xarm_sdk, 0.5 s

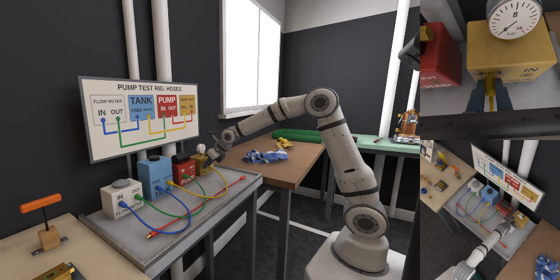R 686 145 59, 64 12 -76, 19 -98 0, 16. Camera -46 781 391, 73 -66 -20, -67 -74 -2
arm.set_servo_cartesian([686.3, 145.1, 58.6, 180.0, -40.4, 11.1])
arm.set_gripper_position(120)

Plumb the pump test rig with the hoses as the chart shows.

arm.set_servo_cartesian([686.4, 146.4, 58.2, 180.3, -41.4, 11.3])
arm.set_gripper_position(228)
